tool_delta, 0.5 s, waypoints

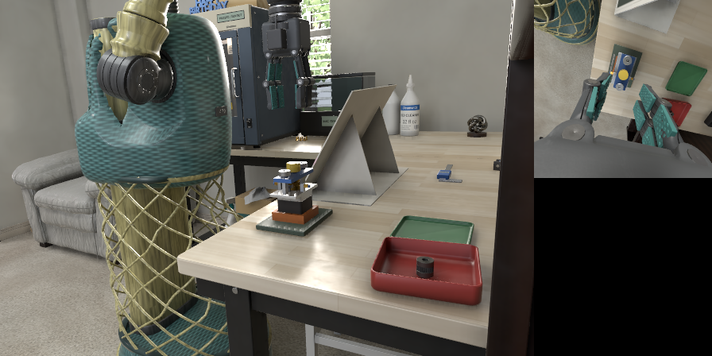R 43 35 817, 0 100 0, 86 -1 -51, 50. Camera 1054, -1 23 97, 100 6 0

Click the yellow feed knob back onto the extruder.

R500501497501500500500
